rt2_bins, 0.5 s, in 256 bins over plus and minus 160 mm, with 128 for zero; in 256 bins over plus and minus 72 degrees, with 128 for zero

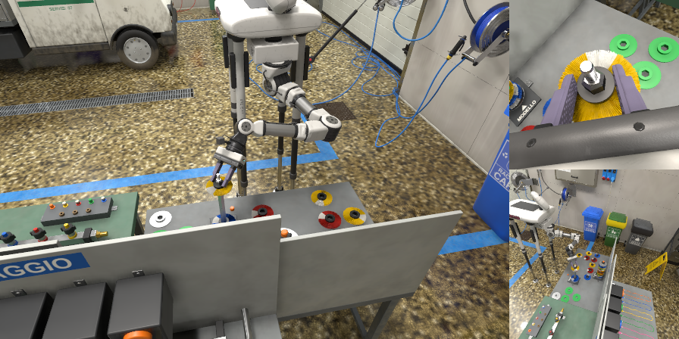R 715 -343 293, 56 -55 -62, -70 -71 0, 42. Base. Camera 1588 -380 1079, -75 15 -65, 21 98 -2

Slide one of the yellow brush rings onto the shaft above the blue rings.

0 128 128 45 128 128 128 180 128 128 128
